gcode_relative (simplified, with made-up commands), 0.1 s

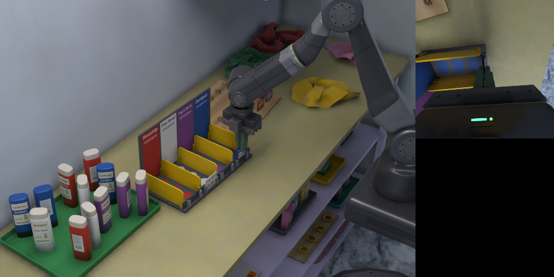R 505 151 68, -3 0 -100, -100 6 3, 2. Base. Camera -291 1509 1212, 46 -68 -58, -83 -56 0

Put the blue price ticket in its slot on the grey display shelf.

G91 G1 X-0.3 Y0.2 Z-4.5 A0.0 B0.0 C0.0 S0.0
